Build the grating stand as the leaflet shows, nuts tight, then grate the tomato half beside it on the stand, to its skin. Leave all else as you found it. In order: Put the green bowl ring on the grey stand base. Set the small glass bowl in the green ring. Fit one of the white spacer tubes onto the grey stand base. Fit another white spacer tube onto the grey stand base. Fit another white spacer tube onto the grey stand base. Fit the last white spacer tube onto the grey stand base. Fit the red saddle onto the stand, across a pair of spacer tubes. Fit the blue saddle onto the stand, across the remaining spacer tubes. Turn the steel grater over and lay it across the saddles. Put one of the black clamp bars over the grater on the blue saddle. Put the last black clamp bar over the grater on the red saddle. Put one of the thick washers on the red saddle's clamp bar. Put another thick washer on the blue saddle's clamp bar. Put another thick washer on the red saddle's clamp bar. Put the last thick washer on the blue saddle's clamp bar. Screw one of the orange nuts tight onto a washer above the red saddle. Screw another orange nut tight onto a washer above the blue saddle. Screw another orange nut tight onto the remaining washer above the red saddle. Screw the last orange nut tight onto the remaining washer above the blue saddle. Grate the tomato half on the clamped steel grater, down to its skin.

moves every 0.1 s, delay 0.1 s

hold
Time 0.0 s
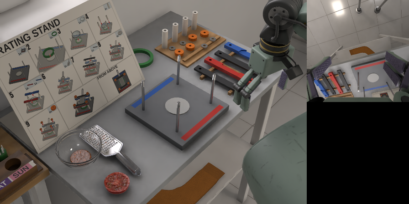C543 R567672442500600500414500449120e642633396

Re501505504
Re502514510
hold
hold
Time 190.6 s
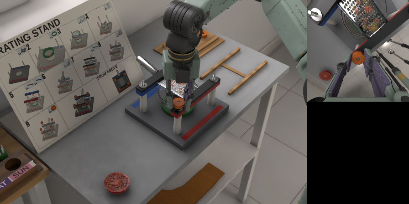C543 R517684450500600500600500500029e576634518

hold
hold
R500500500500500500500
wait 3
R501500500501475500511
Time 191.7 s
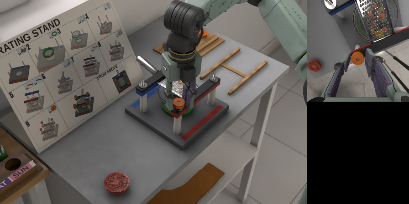C543 R517684451500600500581500558040e573641520

R500500500500440500500e500500500
R500500500500438500500e499501500
R500500500500438500500e501498500
R500500500500439500500e500500500
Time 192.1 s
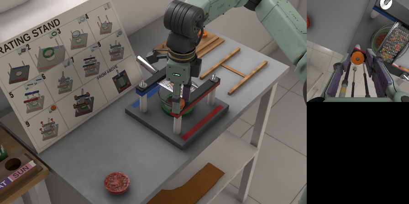C543 R517684450500600500506500600040e572642520

R500500500500440500500e500501500
R500500500500439500500e500500500
R500500500500439500500e499502500
R500500500500439500500e501498500
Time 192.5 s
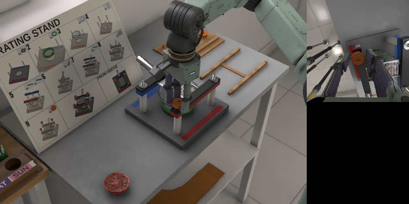C543 R517684450500600500428500569040e572642520

R500500500500439500500e500500500
R500500500500438500500e500500500
R500500500500438500500e500500500
R500500500500438500500e499501500
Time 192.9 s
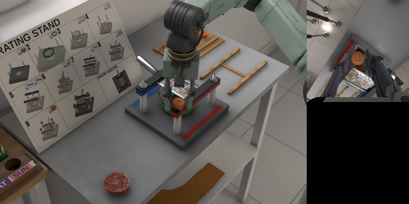C543 R517684450500600500401500487040e572642520

R500500500500440500500e501498500
R500500500500438500500e499502500
R500500500500440500500e500500500
R500500500500438500500e500500500
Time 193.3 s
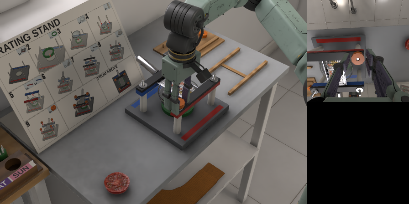C543 R517684450500600500446500416040e572643520

R500500500500439500500e500500500
R500500500500439500500e498503500
R500500500500447500481e500500500
R500500500500489500500
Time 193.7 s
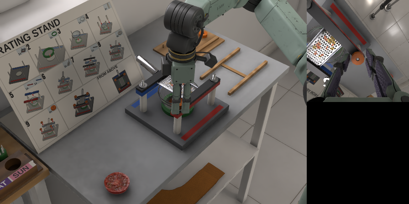C543 R517684450500600500531500405040e572643520

R500500500500533500500
R500500500500556500500e513472495
R501500500500561500500e510479496
R501500500500562500500e505490498
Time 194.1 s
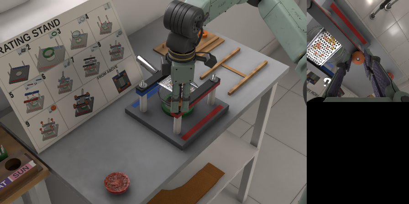C543 R517684451500600500488500401029e576634518

R501500500500562500500e500500500
R500500499500561500500e500500500
R500500499500558500500e500498499
R500500499500544500500e501497499
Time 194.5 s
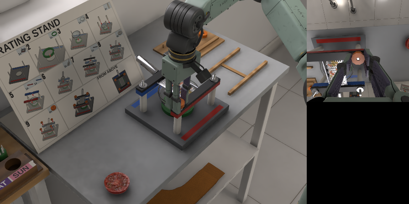C543 R517684451500600500415500447029e576634518

R500500500500530500500e498504501
R500500500500522500500e497507502
R500500500500520500500
R500500500500521500500
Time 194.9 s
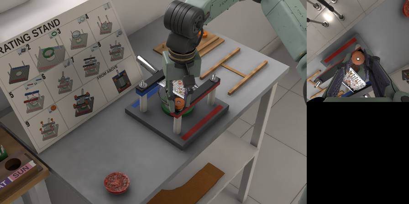C543 R517684451500600500401500484029e576635518

R500500500500523500500e502495499
R500500500500536500500e500500500
R500500500500551500500e497506501
R499500500500560500500e500500500
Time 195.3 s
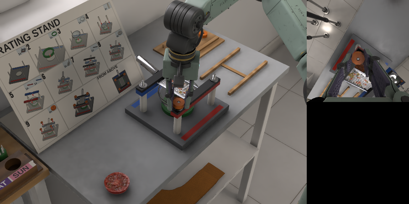C543 R517684450500600500405500532029e576634518

R499500500500561500500e500499500
R499500500500562500500e499503501
R499500500500562500500e501499500
R500500500500561500500e501499500
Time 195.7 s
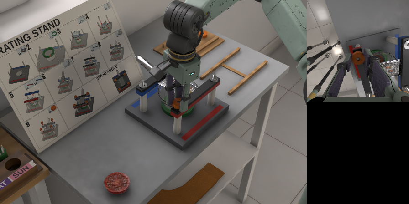C543 R517684450500600500455500589029e576634518

R500500501500561500500e500502501
R500500501500561500500e501499500
R500500501500562500500e500500500
R500500501500561500500e500501500
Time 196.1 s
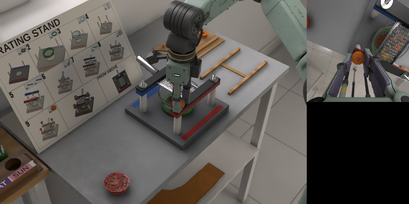C543 R517684450500600500550500587029e576634518

R500500501500561500500e501499500
R500500501500561500500e500500500
R500500501500557500500e502497499
R501500501500536500500
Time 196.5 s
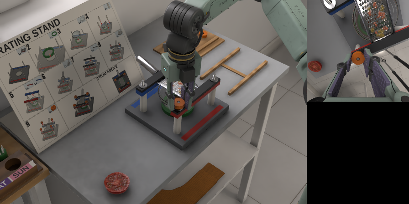C543 R517684450500600500596500527029e576634518

R501500501500515500500
hold
hold
R500500500500500500500
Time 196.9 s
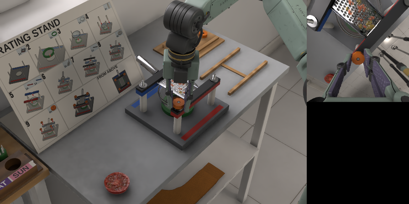C543 R517684450500600499600500494029e577633518

hold
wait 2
R501500501501475500511
R501500501501450500500
R500500500500439500500e486530506
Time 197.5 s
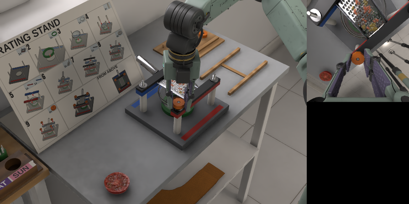C543 R517684451500600500596500528036e575636519

R500500500500439500500e490521503
R500500499500439500500e494511501
R500500500500440500500e500500500
R500500500500439500500e499501500
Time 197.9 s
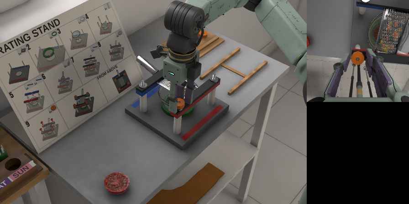C543 R517684450500600500540500592040e572642520

R500500501500439500500e501499500
R500500500500439500500e500499499
R500500500500438500500e499500499
R500500500500439500500e500498499
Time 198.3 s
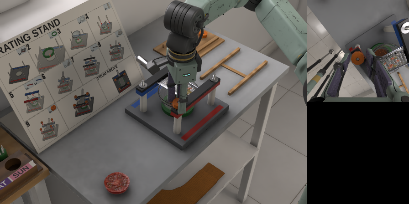C543 R517684450500600500455500589040e572642520

R500500500500438500500e499502500
R500500500500440500500e500500500
R500500500500440500500e499501500
R500500500500439500500e500499500
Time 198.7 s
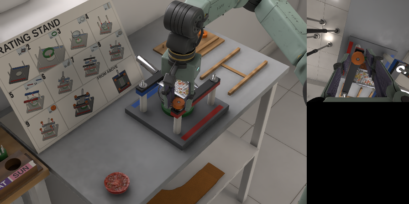C543 R517684450500600500402500522040e572642520

R500501500500438500500e501499500
R500500500500438500500e499502500
R500500500500438500500e501499500
R500500500500438500500e499501500
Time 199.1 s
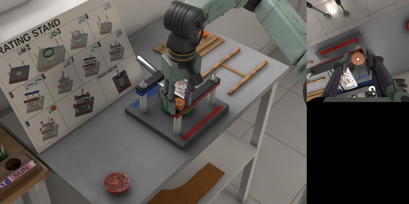C543 R517684450500600500415500447040e572643520

R500500500500438500500e500499500
R500500500500438500500e500500500
R500500500500440500500e500501500
R500500500500439500500e499502500
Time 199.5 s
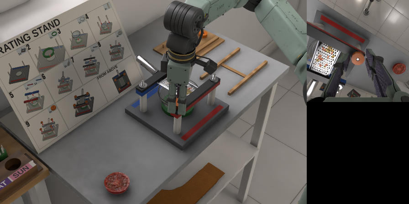C543 R517685450500600500488500401040e572642520

R500500500500446500482e500500500
R500500500500488500500
R500500500500533500500
R500500500500556500500e513472495
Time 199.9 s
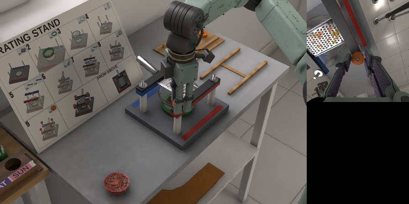C543 R517685450500600500520500402029e574640519

R500500500500561500500e510479496
R500500500500561500500e504491498
R500500500500561500493e500500500
R500500500500561500500e500500500
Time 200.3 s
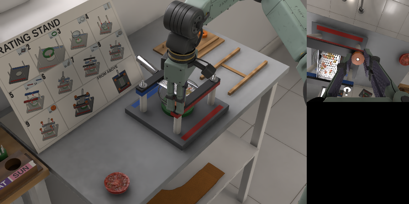C543 R517685450500600500446500416029e576634518

R500500500500562500500e501498499
R500500500500560500500e499501500
R500500500500561500500e500500500
R500500500500562500500e500499500
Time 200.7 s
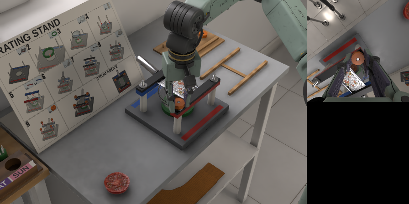C543 R517685450500600500400500500029e576634518

R500500500500561500500e499502501
R500500500500560500500e500499500
R500500500500560500500e500499499
R500500500500562500500e499503500
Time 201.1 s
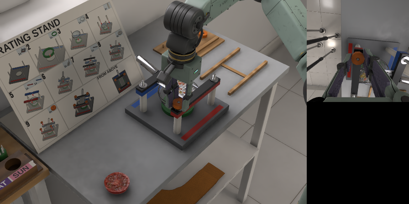C543 R517685450500600500436500577029e576634518

R500500500500561500500e501499500
R500500500500562500500e500499500
R500500500500561500500e499502501
R500500500500560500500e501499500
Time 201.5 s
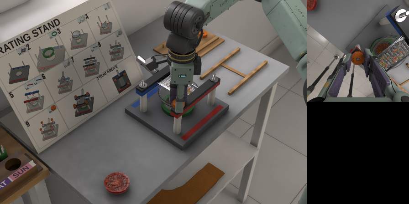C543 R517685450500600500508500600029e576634518

R500500500500562500500e500500500
R500500500500562500500e500502501
R500500500500562500500e500500500
R500500500500563500500e501499500
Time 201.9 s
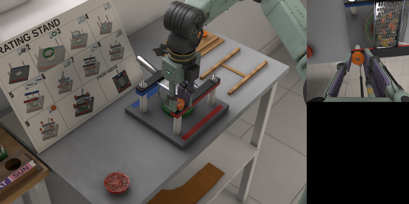C543 R517685450500600500582500558029e576634518

R500500500500558500500e502495499
R501500501500539500500
R501500500500516500491
hold
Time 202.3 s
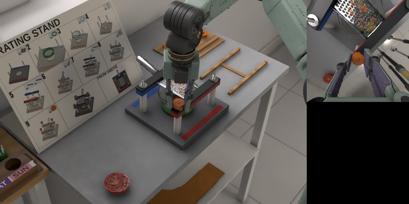C543 R517685451500600500600500495029e577632518

hold
R501500499500500500504
hold
hold
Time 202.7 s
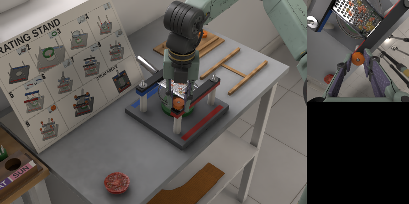C543 R517685451500600500600500495029e577632518

R500500500
hold
hold
hold
R500500500500500500512
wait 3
